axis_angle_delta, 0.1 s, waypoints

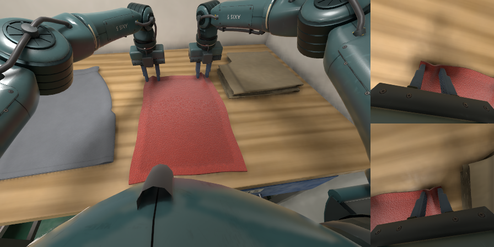R 636 -156 837, 10 -1 -99, -1 -100 1, 27. L 642 44 836, 10 0 -100, -1 -100 0, 34. Base. Head -8 50. Camera 105 -11 1178, 64 -9 -77, -14 -99 0

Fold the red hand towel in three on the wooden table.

right position: 0.0 0.2 -0.2; rotation: 0.79 0.61 -0.07 0.4; gripper: 2.2
left position: 0.1 -0.4 -0.2; rotation: 0.36 0.93 -0.02 0.6; gripper: 2.7
base: 0.0 0.0 0.0
head: -0.5 0.1
